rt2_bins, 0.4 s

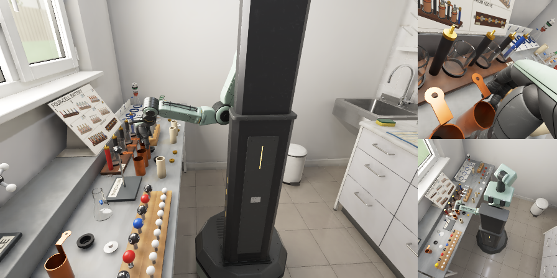R 98 545 95, 0 -1 -100, 88 48 0, 59, tips 19 17 149, 31 95 150, 8 95 150, -13 49 79. Base. Camera -970 289 627, 90 -7 -44, -8 -100 1

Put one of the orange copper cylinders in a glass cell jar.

0 128 128 124 128 128 128 157 128 131 128 128 123 128 128 124 128 128 128 128 128 128 128
